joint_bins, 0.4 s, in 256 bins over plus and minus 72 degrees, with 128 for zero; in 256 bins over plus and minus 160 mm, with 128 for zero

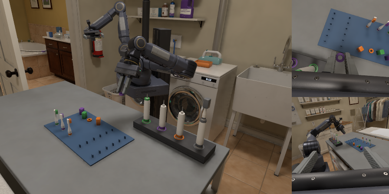R joints 23 2 6 119 59 94 59, 316 -117 334, -5 100 -7, 100 5 -8, 110. L joints 115 67 127 108 84 -89 35, 306 591 183, 42 34 -84, 63 -78 1, 20. Torso joints 522. Base. Camera 507 1372 502, -35 -85 -40, -93 36 3

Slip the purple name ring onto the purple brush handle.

128 128 128 128 128 128 128 255 146 133 141 109 138 124 92 0 127 128 128 128
